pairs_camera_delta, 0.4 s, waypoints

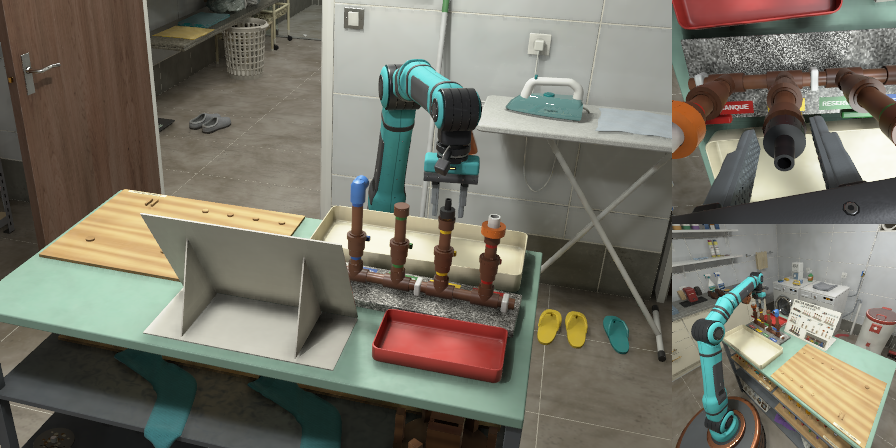R 238 -29 1624, -1 89 46, -99 -8 13, 43. Base. Camera 1811, 2 -89 -46

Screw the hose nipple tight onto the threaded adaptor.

position x=+0 y=+0 z=+0 rotation rx=-0.3 ry=-0.7 rz=-0.1 grip=-41 | base forward=+0 left=+0 turn_left=+0.0
